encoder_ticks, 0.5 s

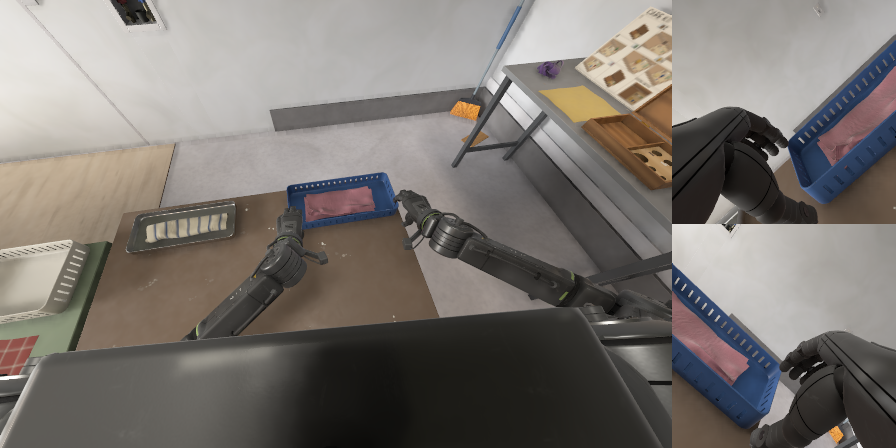R joints 4 60 -40 123 -8 -42 66, 460 -226 137, 37 6 -93, 91 17 37, 60, tips 13 3 105, 18 75 105, 3 76 105, -11 76 103, -23 77 91. L joints 1 23 -46 123 -30 -70 55, 432 72 136, 38 0 -93, -93 0 -38, 60, tips 12 -3 105, 17 -75 105, 3 -76 105, -11 -76 102, -23 -77 91. Torso joints 839. Base. Head -5 60. Camera 118 -7 692, 49 -4 -87, -8 -100 0
2091,2725,1591,3445,1962,1568,2799,60,13,3,105,18,75,105,3,76,105,-11,76,103,-23,77,91,2061,2306,1523,3449,1703,1255,2677,60,12,-3,105,17,-75,105,3,-76,105,-11,-76,102,-23,-77,91,839,0,0,2048,1994,2733

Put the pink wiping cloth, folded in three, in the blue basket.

done
